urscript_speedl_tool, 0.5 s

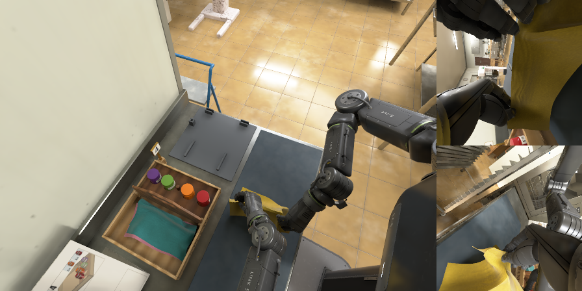R 187 736 165, -36 92 16, -48 -3 -88, 0, tips 13 37 105, 18 46 107, 2 42 106, -11 38 103, -23 40 92. L 51 754 233, -58 76 29, -37 7 -93, 0, tips 13 -37 102, 17 -48 105, 4 -48 104, -10 -43 102, -24 -45 92. Base. Camera 857, -3 85 52, 100 3 0

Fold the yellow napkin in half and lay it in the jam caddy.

speedl(in_tool([-0.064, 0.018, -0.063, 0.00, -0.02, 0.00]), a=5) # right
rq_move(255) # right
set_thumb([0.000, 0.000, 0.000]) # right
set_index([0.000, 0.000, 0.000]) # right
set_middle([0.000, 0.000, 0.000]) # right
set_ring([0.000, 0.000, 0.000]) # right
set_little([0.000, 0.000, 0.000]) # right
speedl(in_tool([-0.086, 0.007, -0.041, 0.01, -0.04, 0.00]), a=5) # left
rq_move(255) # left
set_thumb([0.000, 0.000, 0.000]) # left
set_index([0.000, 0.000, 0.000]) # left
set_middle([0.000, 0.000, 0.000]) # left
set_ring([0.000, 0.000, 0.000]) # left
set_little([0.000, 0.000, 0.000]) # left
set_base([0.000, 0.000, 0.000])
